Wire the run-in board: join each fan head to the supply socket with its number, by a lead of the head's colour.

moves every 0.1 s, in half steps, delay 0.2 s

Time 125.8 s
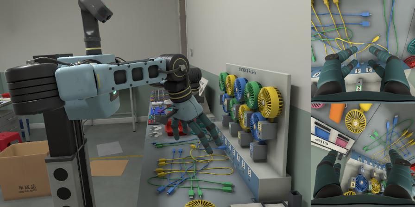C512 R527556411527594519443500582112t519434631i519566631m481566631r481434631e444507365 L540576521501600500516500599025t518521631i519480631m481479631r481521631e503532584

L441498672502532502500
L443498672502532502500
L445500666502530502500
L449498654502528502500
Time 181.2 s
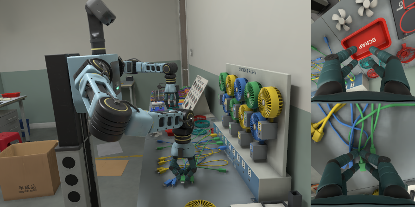C512 R522606454500600501595500469000t519484629i519499629m481511630r481485630e470534399 L522574598500600500548500588026t518521631i519479631m481479631r481521631e461516644

hold
hold
hold
R506490506500484500500
R516480512498464500500
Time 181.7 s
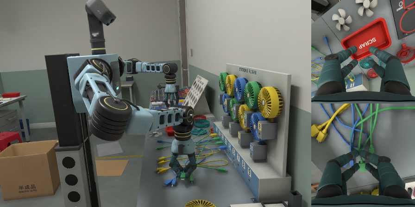C512 R522604455500600501595500469000t519484629i519499629m481511630r481485630e471533399 L522574598500600500548500588026t518521631i519479631m481479631r481521631e461516644

R534462524498430500500
R550448534498400500500e556496528
R562440549498376500500
R569442565498362500500
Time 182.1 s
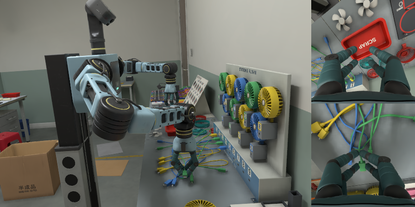C512 R524602456500600501599500484000t519484629i519499629m481511630r481485630e473533400 L522574598500600500548500588026t518521631i519479631m481479631r481521631e461516644

R573456585498354500500
R575472603500352500500
R573490621498360498500
R569504631498374496500
